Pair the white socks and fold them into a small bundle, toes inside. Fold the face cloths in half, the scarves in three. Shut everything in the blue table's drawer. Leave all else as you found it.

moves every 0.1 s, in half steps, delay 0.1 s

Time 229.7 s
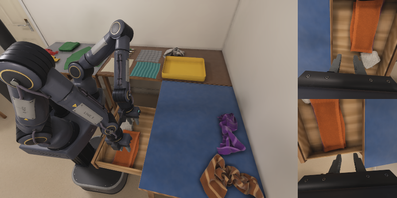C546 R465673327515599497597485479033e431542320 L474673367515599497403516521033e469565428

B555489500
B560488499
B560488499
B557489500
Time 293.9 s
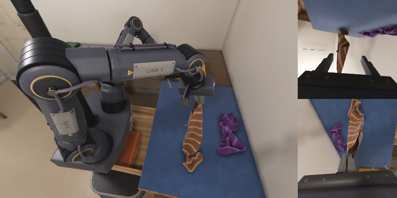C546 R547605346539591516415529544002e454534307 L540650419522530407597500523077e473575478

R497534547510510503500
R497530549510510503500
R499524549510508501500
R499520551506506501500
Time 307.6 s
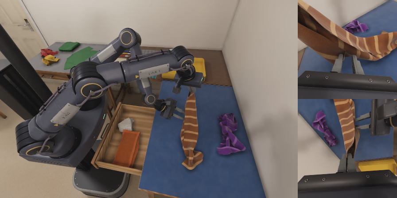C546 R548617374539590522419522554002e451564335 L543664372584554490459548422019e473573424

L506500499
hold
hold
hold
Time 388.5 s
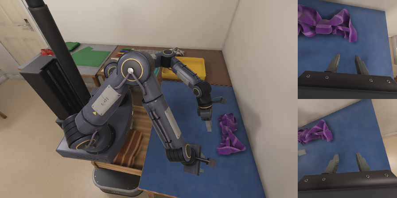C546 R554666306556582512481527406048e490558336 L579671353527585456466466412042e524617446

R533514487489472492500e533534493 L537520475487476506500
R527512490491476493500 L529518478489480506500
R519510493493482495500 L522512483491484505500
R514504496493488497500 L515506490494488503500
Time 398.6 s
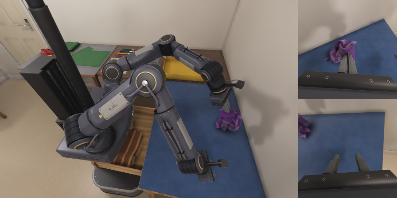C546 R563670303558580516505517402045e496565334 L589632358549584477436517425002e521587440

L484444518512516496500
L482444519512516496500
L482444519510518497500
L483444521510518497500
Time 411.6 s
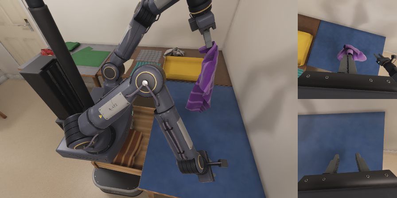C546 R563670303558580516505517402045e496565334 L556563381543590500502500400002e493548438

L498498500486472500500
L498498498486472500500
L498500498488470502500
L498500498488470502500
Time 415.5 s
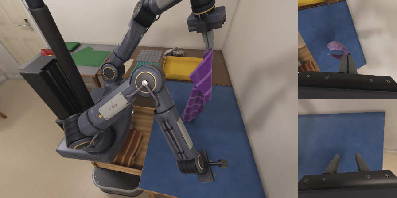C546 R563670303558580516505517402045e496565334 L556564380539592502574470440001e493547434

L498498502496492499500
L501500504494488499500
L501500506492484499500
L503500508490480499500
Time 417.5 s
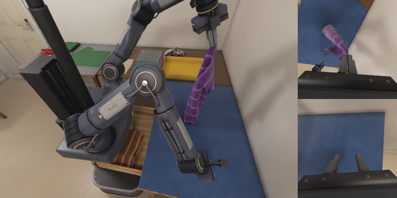C546 R563670303558580516505517402045e496565334 L563566388540592498589461523001e490546440

L501498506492484499500
L501498504494488499500
L501500504496490499500
L500500502496492499500
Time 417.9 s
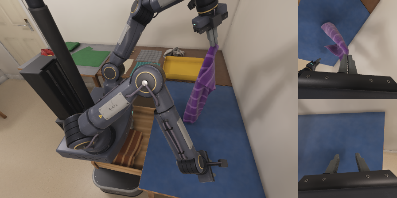C546 R563670303558580516505517402045e496565334 L564566389541591498586462533001e490546440

L498498502496494499500
L498498502498496500500
hold
hold
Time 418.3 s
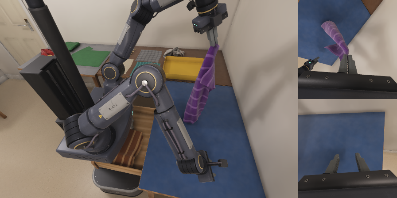C546 R563670303558580516505517402045e496565334 L564566389541591498585463536001e490546440

hold
hold
hold
hold
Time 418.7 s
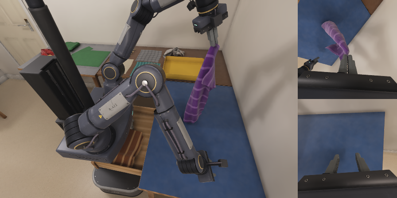C546 R563670303558580516505517402045e496565334 L564566389541591498585463536001e490546440

hold
hold
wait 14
R496500503
R491504505502500502500e501498494
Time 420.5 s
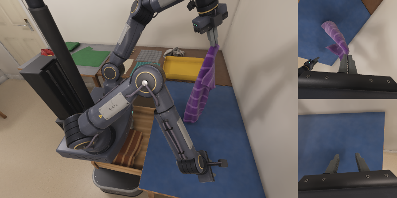C546 R563670303558580516505517402045e496565334 L564566389541591498585463536001e490546440

R486510512503500506500e498494486 Le508506501
R479516519503502508500e495488480
R472520530503502510500e493486479
R467520539504500512500e490482473 L496498501
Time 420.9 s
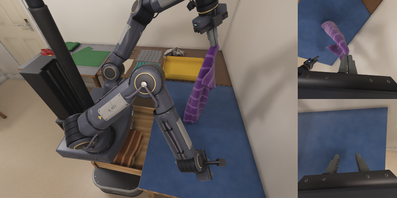C546 R559673306554582518503519402045e495562331 L564566389541591498585463536001e490546441

R464520546504498514500e485480468
R461514552502498514500e482476462
R458506563502494512500e478472459
R460496570499492508500e476470457
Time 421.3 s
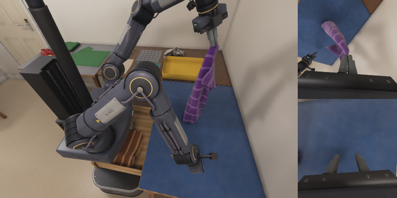C546 R552677316546586520502521402045e491557323 L564566389541591498585463536001e490546441

R464486572499490506500e471472456
R470470573496486501500e467472454
R476456572493484495500e463472455
R482442571492484487500e461472457
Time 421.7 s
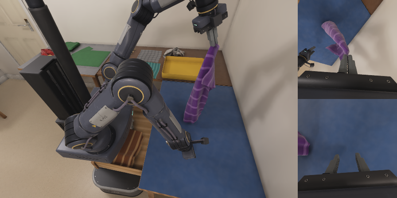C546 R546673331543588521510519402045e484550314 L564566389541591498585463536001e490546441

R488428570491482481500e458472458
R493416564490482475500e456474462
R499402563489484467500e454476462
R502390558491486463500e452478464
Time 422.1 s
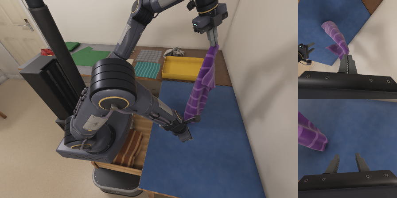C546 R544656346553582521524509403045e474544305 L564566389541591498585463536001e490546441

R501382552492486459500e451480467
R499376551494488456500e451482471
R495376547495490454500e456486474
R490378544498490456500e458486478
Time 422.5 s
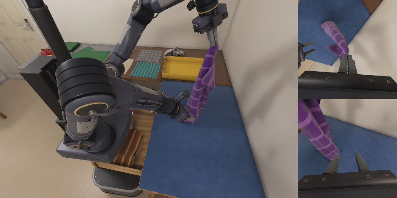C546 R544632357574564522533495406045e463540299 L564566389541591498585463536001e490546441

R485384538498492458500e461488481
R482394533500494460500e465492485
R480406529501494464500e472494488
R479420523502494469500e476494489
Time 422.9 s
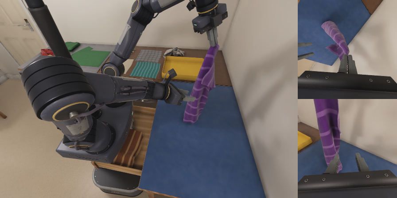C546 R542608365588539526535483408045e456538296 L564566389541591498585463536001e490547441

R481438519501496478500e483496492
R486458512502498486500
R491478507501498492500
hold
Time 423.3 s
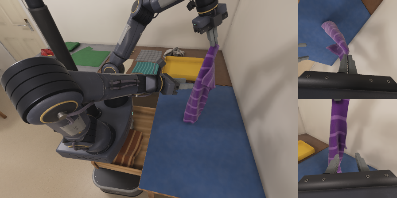C546 R538597368592526529535479409045e452537295 L564566389541591498585463536001e490546441

R496498501
hold
hold
R502500502500500500497
R507500503500500500495
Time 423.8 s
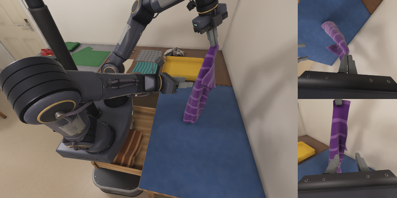C546 R538597368592526529535478409045e452537295 L564566389541591498585463536001e490546441

R513502506
R517504508500500500497
R522506509
R526504510500500500495
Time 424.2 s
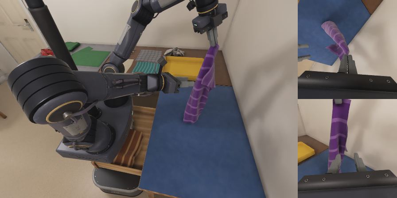C546 R542597370592526529535478409036e457539296 L564566389541591498585463536001e490546441

R528506512
R528506512
R528506512
R528504512500500498496
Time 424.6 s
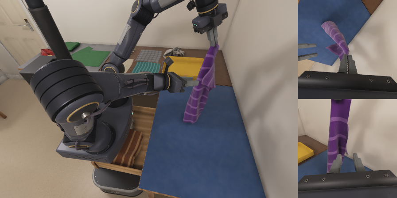C546 R548599372592526529535478409031e464541297 L564566389541591498585463536001e490546441

R528506512
R528506512
R528506512
R528506512
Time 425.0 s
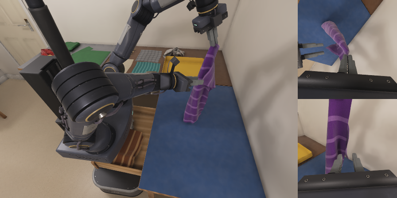C546 R554600375592525529535478409027e470544299 L564566389541591498585463536001e490546441

R523506509
R521504507500500500497e525514503
R517504508
R515504506
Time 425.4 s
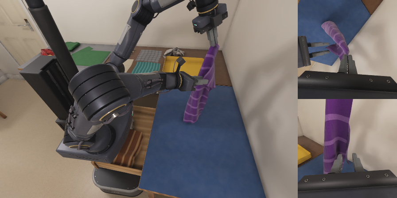C546 R560602377592525529535478409027e475546301 L564566389541591498585463536001e490546441

R511502505
R505500503
R500500502
hold
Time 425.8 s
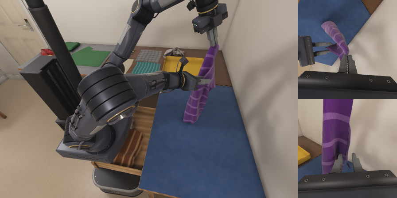C546 R562603378592526529535478409024e476547301 L564566389541591498585463536001e490546441

R498498498
hold
hold
hold
R498498500500500500487
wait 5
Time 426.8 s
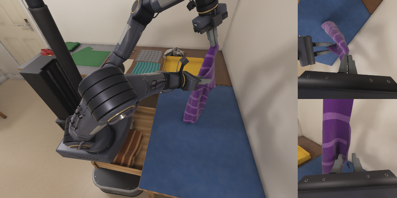C546 R562602378592526529535478409024e476547301 L564566389541591498585463536001e490546441

hold
hold
R498498498500500500489
hold
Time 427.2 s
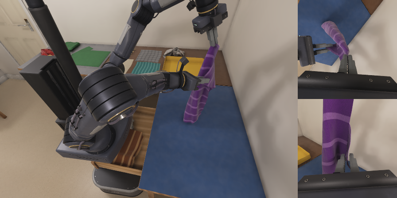C546 R562603378592526529535478409005e476547301 L564566389541591498585463536001e490546441

hold
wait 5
Re495494509
Re484482527
R496498503e471472540
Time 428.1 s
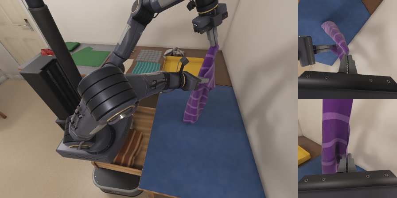C546 R562603377592526529535478409002e475545303 L564566389541591498585463536001e490546441

Re468470547
Re470474545
R498498498e472478544
Re472480544
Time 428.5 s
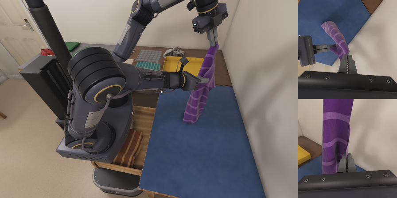C546 R562602378592526529535478409002e468540313 L564566389541591498585463536001e490546441

Re474482546
Re474484546
Re474488546
Re474490546
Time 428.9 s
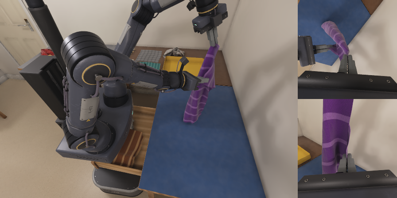C546 R562602378592526529535478409002e462536322 L564566389541591498585463536001e490546441

Re476492546
Re477494548
Re477496550
Re479498548
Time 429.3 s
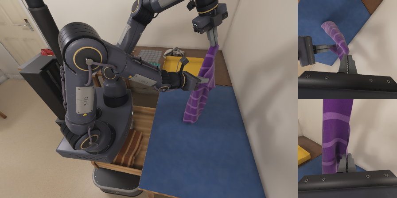C546 R562603378592526529535478409002e457535332 L564566389541591498585463536001e490546441

Re479502550
Re479504550
Re479506550
Re481508549
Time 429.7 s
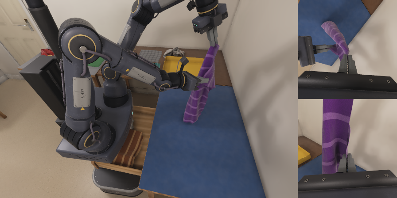C546 R562603378592526529535478409002e452535342 L564566389541591498585463536001e490546441

Re479510551
Re481512551
Re483514551
Re483516551
